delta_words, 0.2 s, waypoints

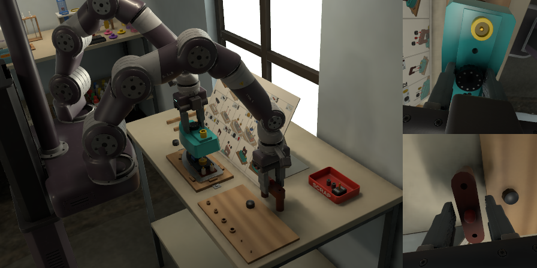R 126 780 1007, 0 100 0, -89 0 -46, 44. L -91 680 1210, 0 100 0, -89 0 -46, 42. Base. Camera 1664, -5 51 86, 100 10 0

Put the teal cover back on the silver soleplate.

R right 0 L down 7 tipaway 0 close 10 B500500500
